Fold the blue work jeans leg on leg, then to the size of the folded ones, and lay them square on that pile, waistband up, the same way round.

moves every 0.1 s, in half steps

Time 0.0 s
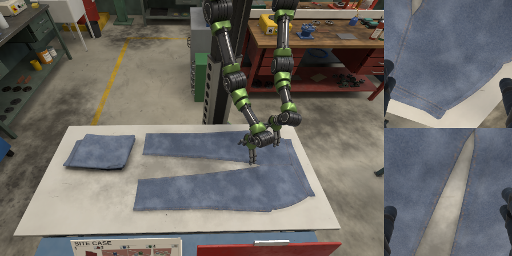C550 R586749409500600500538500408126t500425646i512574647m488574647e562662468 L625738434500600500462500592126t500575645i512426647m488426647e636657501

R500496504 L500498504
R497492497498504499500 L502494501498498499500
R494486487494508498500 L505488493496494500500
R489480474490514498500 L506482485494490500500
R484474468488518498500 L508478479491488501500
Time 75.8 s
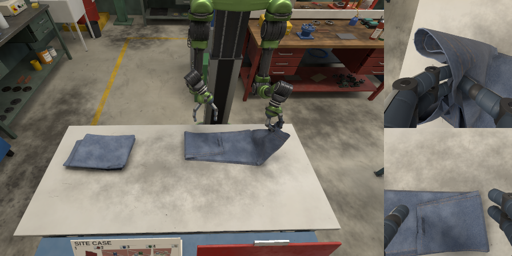C550 R524704438501581441400500497099t500441646i512557647m488558647e514720531 L630718432535585461406531483002t500519643i512499646m488499646e627718525

hold
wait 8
B500499500
B500492500
B500479500
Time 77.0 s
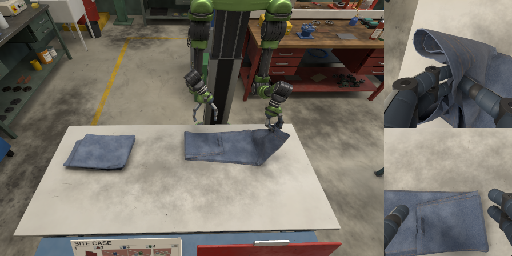C550 R523704438501581441400499497099t500441646i512557647m488558647e513720531 L629718432534585461406530483002t500519643i512499646m488499646e626718525

B501464500
B501452500
B501444499
B501439499
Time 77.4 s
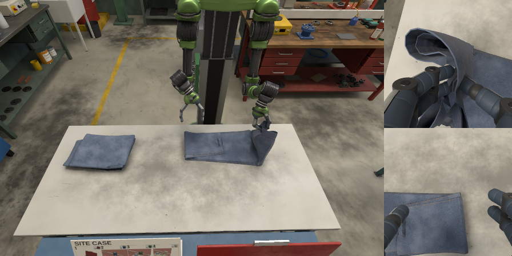C550 R501704437501581441400500498099t500441646i512557647m488558647e495720531 L607718431535585461406531484002t500519643i512499646m488499646e608718524

B501438499
B501442500
B500449500
B500459500
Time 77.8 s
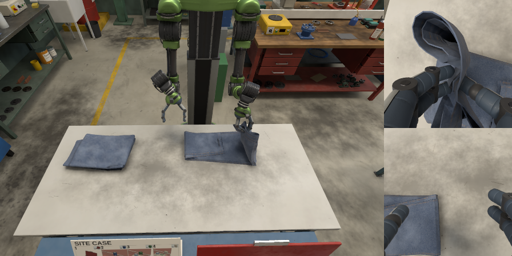C550 R480704436502581441400500497099t500441646i512557647m488558647e471720530 L586718430535585461406531484002t500519643i512499646m488499646e584718523

B500471500
B501486500
hold
L510500502
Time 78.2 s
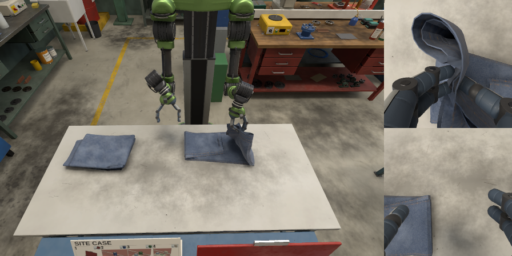C550 R472704436501581441400500498099t500441646i512557647m488558647e463720529 L578718430535585461406531484002t500519643i512499646m488499646e576718523

hold
hold
hold
hold
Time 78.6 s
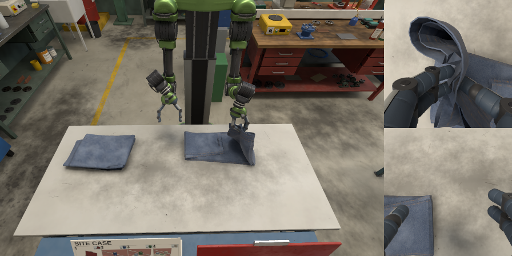C550 R473704436501581441400500498099t500441646i512557647m488558647e464720529 L579718430535585461406531484002t500519643i512499646m488499646e577718523

hold
hold
hold
hold
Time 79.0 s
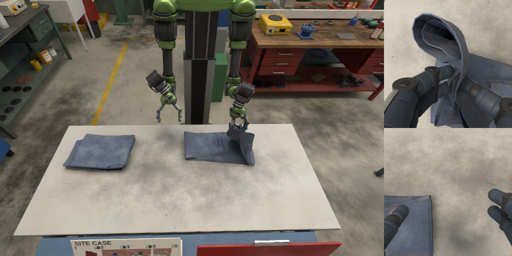C550 R473704436501581441400500498099t500441646i512557647m488558647e463720529 L579718430535585461406531484002t500519643i512499646m488499646e576718523

hold
hold
hold
hold
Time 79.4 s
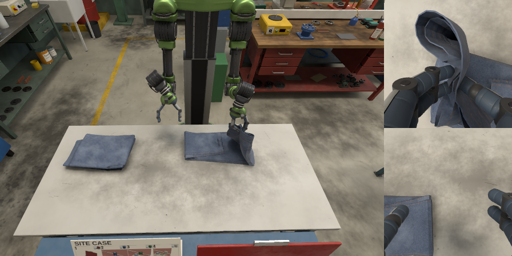C550 R473704436501581441400500498099t500441646i512557647m488558647e463720529 L579718430535585461406531484002t500519643i512499646m488499646e576718523

hold
hold
hold
hold
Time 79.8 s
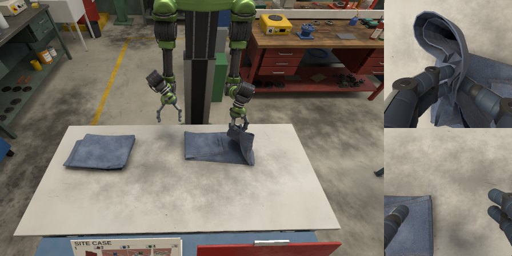C550 R473704436501581441400500498099t500441646i512557647m488558647e463720529 L579718430535585461406531484002t500519643i512499646m488499646e576718523

hold
hold
hold
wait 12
B500497500
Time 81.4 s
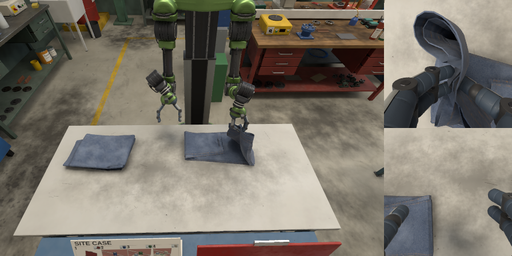C550 R473704436501581441400500498099t500441646i512557647m488558647e463720529 L579718430535585461406531484002t500519643i512499646m488499646e576718523

B500487500
B500471500
B500457500
B501450500
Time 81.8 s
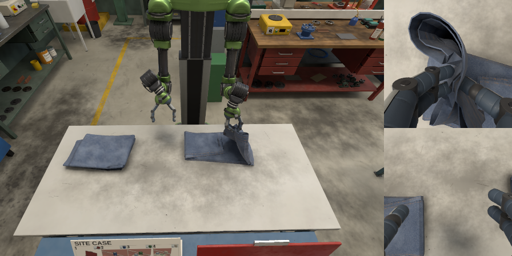C550 R461704436501581441400499497099t500441646i512557647m488558647e453720529 L567718429534585461406530484003t500519643i512499646m488499646e566718523

B501453500
B500464500
B500481500
hold
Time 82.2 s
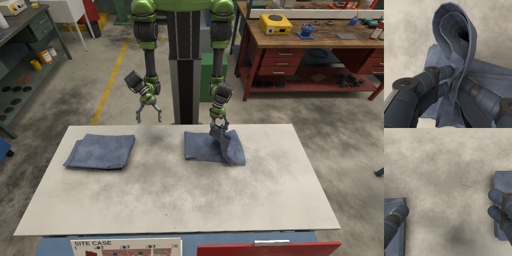C550 R445705435502581441400501498100t500441646i512557647m488558647e438720529 L551718429536585461407532484002t500519643i512499646m488499646e551718522

hold
hold
hold
hold
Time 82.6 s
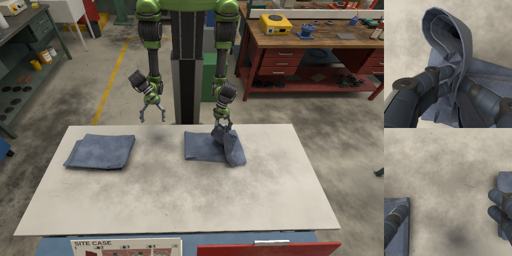C550 R449704435501581441400499497100t500441646i512557647m488558647e439720528 L555718429534585461406530484002t500519643i512499646m488499646e552718522

hold
hold
hold
hold
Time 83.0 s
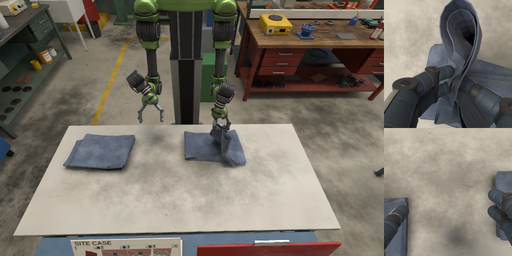C550 R447704435501581441400500498100t500441646i512557647m488558647e438720529 L554718429535585461406531484002t500519643i512499646m488499646e551718522

hold
hold
hold
hold
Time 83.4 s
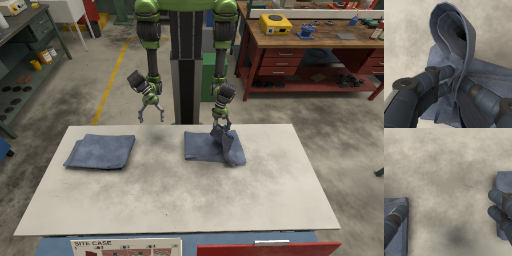C550 R448704435501581441400500497100t500441646i512557647m488558647e438720529 L554718429535585461406531484002t500519643i512499646m488499646e551718522

hold
hold
hold
hold
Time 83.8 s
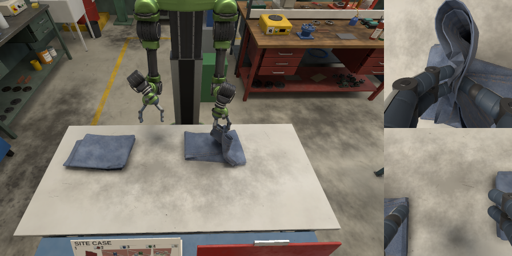C550 R448704435501581441400500497100t500441646i512557647m488558647e438720529 L554718429535585461406531484002t500519643i512499646m488499646e551718522

hold
hold
hold
hold
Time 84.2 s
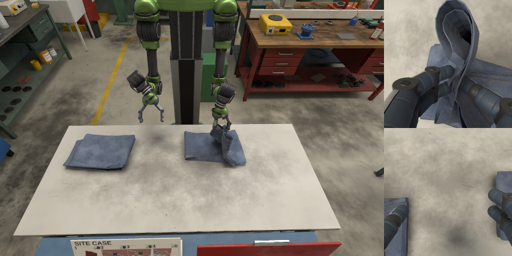C550 R448704435501581441400500498100t500441646i512557647m488558647e438720529 L554718429535585461406531484002t500519643i512499646m488499646e551718522

hold
hold
hold
hold
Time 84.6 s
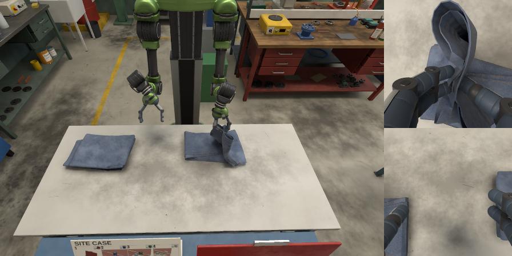C550 R448704435501581441400500498100t500441646i512557647m488558647e438720529 L554718429535585461406531484002t500519643i512499646m488499646e551718522

hold
hold
hold
hold
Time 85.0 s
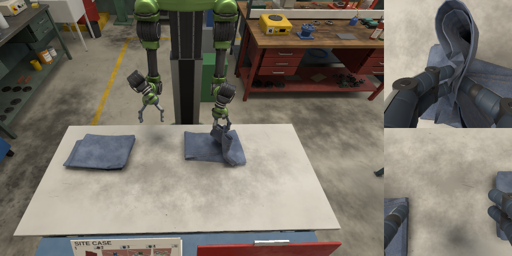C550 R448704435501581441400500497100t500441646i512557647m488558647e438720529 L554718429535585461406531484002t500519643i512499646m488499646e551718522

hold
hold
hold
hold
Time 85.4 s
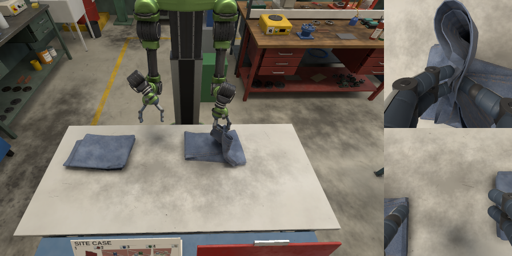C550 R448704435501581441400500498100t500441646i512557647m488558647e438720529 L554718429535585461406531484002t500519643i512499646m488499646e551718522

hold
hold
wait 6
R497504501503500499500 L492500503501500498500
R493508502504500495500 L486502503501498496500
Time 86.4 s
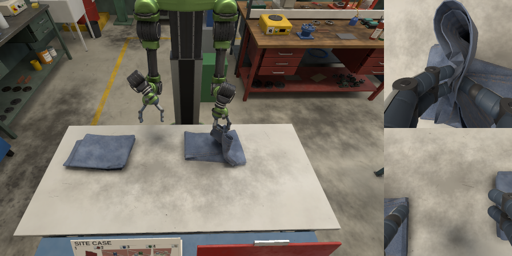C550 R448704435501581441400500497100t500441646i512557647m488558647e438720528 L554718429535585461406531484002t500519643i512499646m488499646e551718522

R487514499507502492500 L477506504505498493500
R485516501510502491500 L473508503505496491500
R483518500510502491500 L467512502508496490500
R480522501513502490500 L464514503508496490500
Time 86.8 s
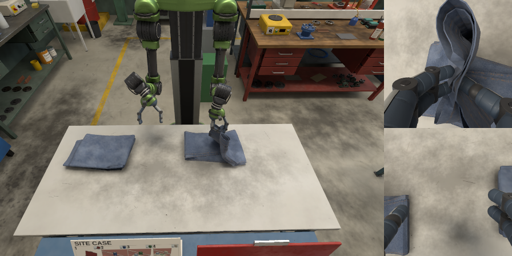C550 R446707435504583445400504498100t500441646i512557647m488558647e437720528 L551719429539585464408535483002t500519643i512499646m488499646e549717521

R478522500513502488500 L460516504509496488500
R476524501514502486500 L457518505509496488500
R474524501515504484500 L455520504509494487500
R473526503515504484500 L454522504510494485500
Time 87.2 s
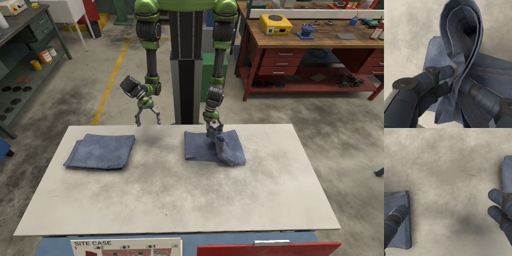C550 R443710435509587451401511500100t500441646i512557647m488558647e436719527 L545722429545584469411541483002t500519643i512499646m488499646e546717520

R471526504515504482500 L450526502512494485500
R470526506515504482500 L447528503512494485500
R467526507516504480500 L447530503512494485500m500516491
R467524509517504479500 L445532502513496484500
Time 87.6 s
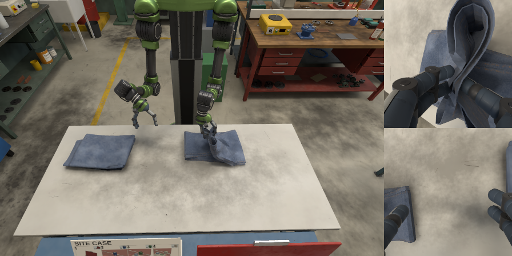C550 R438716435518589459402521504100t500441646i512557647m488558647e434719526 L536727430554581477416551483002t500519643i512499646m488499646e542716517

R464524510515504478500 L445534502513496484500
R464522510515506478500 L445538502513498484500
R463520512515506478500 L446538501513498484500
R463518513514506475500 L448542501514498486500
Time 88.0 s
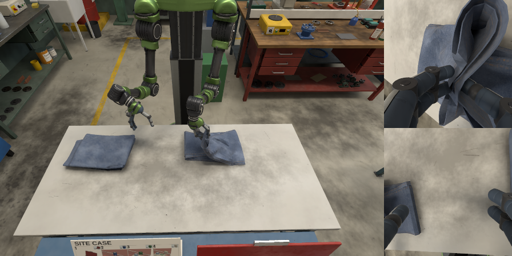C550 R433719437527590465405532508100t500441646i512557647m488558647e431719525 L528733430561578483421559485002t500518643i512499646m488499646e537714515

R465516514514506475500 L448542501514496486500
R464516516512506475500 L450546502514496486500
R464512516511506476500 L454546502514498486500
R464510516511504476500 L459546501511498487500
